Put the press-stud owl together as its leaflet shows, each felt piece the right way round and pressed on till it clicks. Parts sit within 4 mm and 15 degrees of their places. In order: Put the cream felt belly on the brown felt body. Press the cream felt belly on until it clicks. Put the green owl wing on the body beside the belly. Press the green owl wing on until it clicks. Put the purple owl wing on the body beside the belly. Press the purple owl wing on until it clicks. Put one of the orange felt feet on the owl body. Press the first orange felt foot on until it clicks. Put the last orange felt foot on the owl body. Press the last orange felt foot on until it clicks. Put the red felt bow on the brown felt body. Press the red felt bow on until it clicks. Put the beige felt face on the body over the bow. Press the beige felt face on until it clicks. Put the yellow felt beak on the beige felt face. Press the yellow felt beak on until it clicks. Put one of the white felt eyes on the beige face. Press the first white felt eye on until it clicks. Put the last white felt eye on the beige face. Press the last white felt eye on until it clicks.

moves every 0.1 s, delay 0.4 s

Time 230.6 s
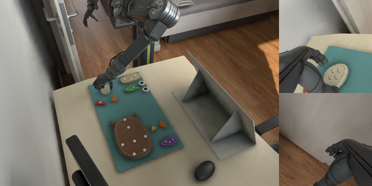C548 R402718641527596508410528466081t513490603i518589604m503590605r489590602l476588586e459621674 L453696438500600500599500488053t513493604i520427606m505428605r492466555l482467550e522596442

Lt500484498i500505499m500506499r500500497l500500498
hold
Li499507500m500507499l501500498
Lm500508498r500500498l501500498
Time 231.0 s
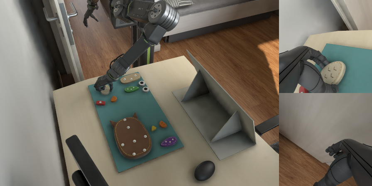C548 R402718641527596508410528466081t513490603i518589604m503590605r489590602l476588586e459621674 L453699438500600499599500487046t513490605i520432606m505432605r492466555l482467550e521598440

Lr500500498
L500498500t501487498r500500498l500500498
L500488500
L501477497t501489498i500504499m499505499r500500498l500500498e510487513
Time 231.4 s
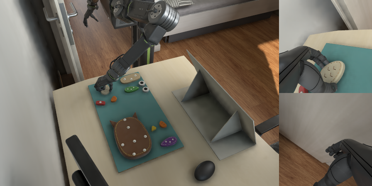C548 R402718641527596508410528466081t513490603i518589604m503590605r489590602l476588586e459621674 L453699438500600499599500487041t513487604i520434605m506434605r492466552l482467548e521598440

L508467483500497500500t501492499m499504500r500499498
L517463466500493500500t501494500i500502500m500503500l500499498
L525467450501490500500t500497500m500502500
L530473441501488500500t500498500i500501500m500501500r500499500
L532481436501487500500t500499500l500500501e519510513
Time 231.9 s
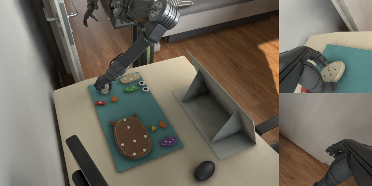C548 R402718641527596508410528466081t513490603i518589604m503590605r489590602l476588586e459621674 L453696438500600500599500487037t513485604i519435605m506435604r492467550l482467545e522595442

L533486434500486500500t500499500i500500499m500501500r500500502l500500502e513513506
L533490434500486500500t499500500l500501503
L533493433500486500500t500498500r500500502
L533496433500487500500t500495499i500502500m500502499
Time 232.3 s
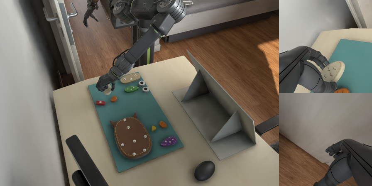C548 R402718641527596508410528466081t513490603i518589604m503590605r489590602l476588586e460621674 L459685425500600500600500496038t513485604i520435606m505435605r492465548l482466543e531594450

L534498432499487499500t500491498i500503500m500503499r500499499l500499499
L534500432499487499500t500490498i500504500m500504499r500500498l501499498e490521483
L533501432499487499500t500489499i500506500m500506499e487524481
L533502432499487499500m500507499r499500498l500499498
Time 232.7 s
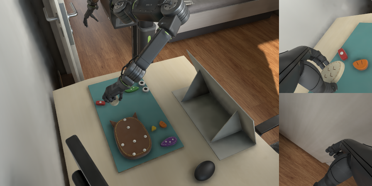C548 R402718641527596508410528466081t513490603i518589604m503590605r489590602l476588586e459621674 L470682404499600501599500511040t513487605i520434605m505435605r492465550l482467546e534598451

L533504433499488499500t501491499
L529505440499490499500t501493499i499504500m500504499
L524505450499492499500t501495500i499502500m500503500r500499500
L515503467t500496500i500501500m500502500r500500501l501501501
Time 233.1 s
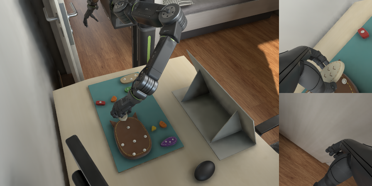C548 R402718641527596508410528466081t513490603i518589604m503590605r489590602l476588586e459621674 L481681383499600501597500525038t513485604i520434605m505434605r492465549l482466545e531605446

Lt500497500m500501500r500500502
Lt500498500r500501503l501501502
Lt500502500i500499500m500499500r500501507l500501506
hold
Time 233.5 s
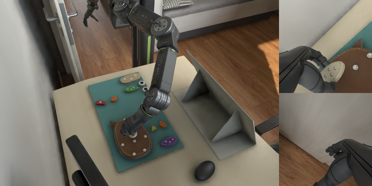C548 R402718641527596508410528466081t513490603i518589604m503590605r489590602l476588586e459621674 L491683363499600502593500536037t513485605i520435605m505436605r491465548l482465543e523614437

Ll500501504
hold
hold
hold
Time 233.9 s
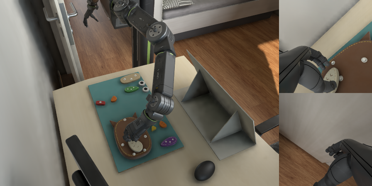C548 R402718641527596508410528466081t513490603i518589604m503590605r489590602l476588586e459621674 L493683359500600501593500538035t513484605i520436605m505436605r491466551l482466546e519616435

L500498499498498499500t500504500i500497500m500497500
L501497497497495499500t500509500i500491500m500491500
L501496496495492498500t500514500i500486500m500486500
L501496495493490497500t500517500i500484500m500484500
